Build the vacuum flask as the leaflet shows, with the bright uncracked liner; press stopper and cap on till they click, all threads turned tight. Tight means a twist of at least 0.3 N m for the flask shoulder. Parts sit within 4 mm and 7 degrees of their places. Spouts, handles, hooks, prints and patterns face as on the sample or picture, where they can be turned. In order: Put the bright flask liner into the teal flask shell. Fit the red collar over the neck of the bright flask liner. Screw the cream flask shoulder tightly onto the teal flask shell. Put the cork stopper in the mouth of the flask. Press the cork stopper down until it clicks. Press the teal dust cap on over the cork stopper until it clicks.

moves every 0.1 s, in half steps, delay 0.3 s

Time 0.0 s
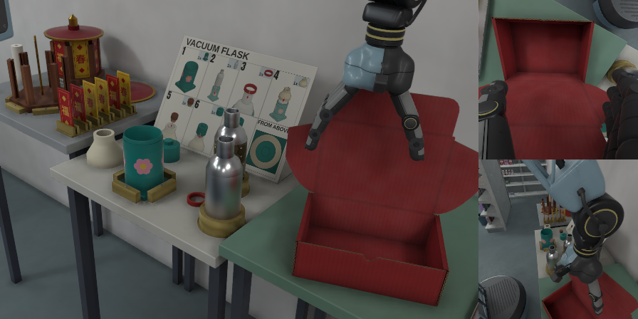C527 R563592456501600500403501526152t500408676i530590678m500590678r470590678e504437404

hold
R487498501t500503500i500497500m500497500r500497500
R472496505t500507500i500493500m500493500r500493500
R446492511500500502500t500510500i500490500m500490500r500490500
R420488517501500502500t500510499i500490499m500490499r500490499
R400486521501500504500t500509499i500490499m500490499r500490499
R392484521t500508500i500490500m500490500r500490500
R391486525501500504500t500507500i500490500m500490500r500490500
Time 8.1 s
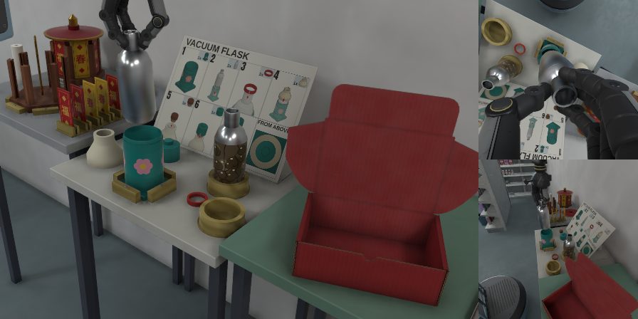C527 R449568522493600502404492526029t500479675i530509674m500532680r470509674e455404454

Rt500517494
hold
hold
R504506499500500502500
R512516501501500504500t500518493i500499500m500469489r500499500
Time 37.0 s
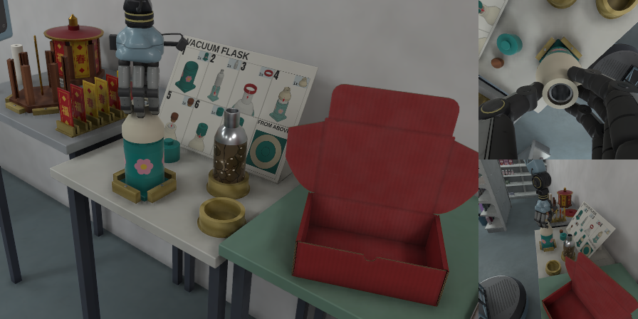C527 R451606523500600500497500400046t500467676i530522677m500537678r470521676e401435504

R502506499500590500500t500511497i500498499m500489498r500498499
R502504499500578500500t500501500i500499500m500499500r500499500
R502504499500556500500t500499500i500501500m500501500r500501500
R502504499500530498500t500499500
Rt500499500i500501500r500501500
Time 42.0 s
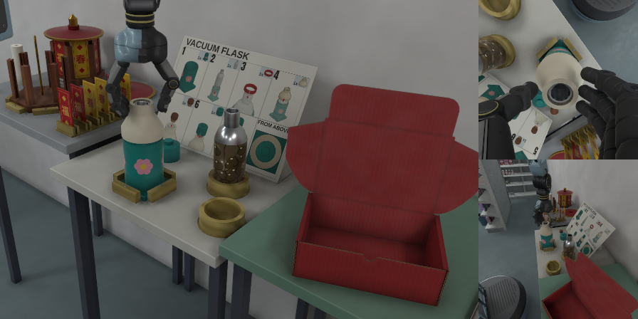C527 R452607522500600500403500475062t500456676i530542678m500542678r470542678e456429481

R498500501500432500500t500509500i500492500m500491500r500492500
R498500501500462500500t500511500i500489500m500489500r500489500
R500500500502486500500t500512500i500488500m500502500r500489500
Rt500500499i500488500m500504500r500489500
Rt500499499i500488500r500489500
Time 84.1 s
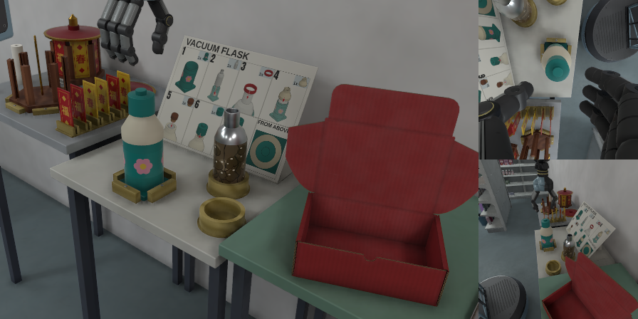C527 R451575523498600497441496420077t500449676i530549678m500550678r470549678e380421494

hold
hold
hold
hold
hold
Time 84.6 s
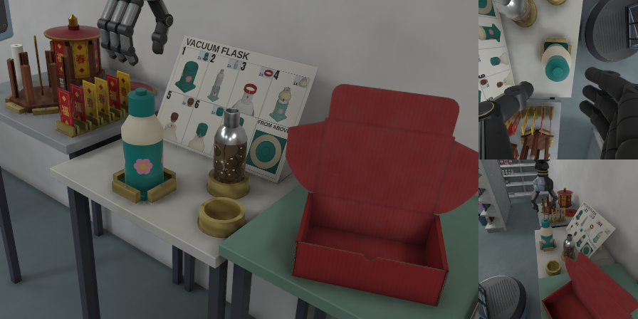C527 R451575523498600497441496420077t500449676i530549678m500550678r470549678e380421494

done
